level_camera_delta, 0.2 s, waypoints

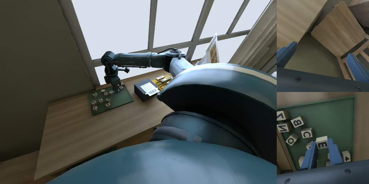R -142 449 466, 0 100 0, 51 0 -86, 23. L -507 243 124, 0 100 0, -65 0 -76, 110. Base. Head -50 45. Camera 1293, 0 71 71, 100 0 0

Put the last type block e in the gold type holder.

R526471511500500500477 L500500500 B500500500
